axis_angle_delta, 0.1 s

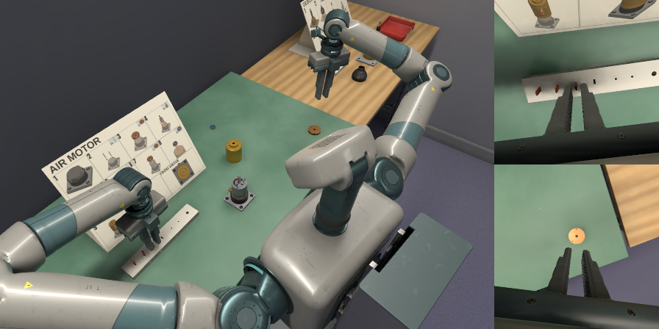R 443 -519 1036, 0 0 -100, -37 -93 0, 19. L 438 225 906, 0 0 -100, 17 -98 0, 15. Camera -106 389 1802, 48 -47 -74, -69 -72 1

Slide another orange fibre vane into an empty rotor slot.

right position: 0.0 0.0 0.0
left position: 0.0 0.0 0.0; gripper: 0.0
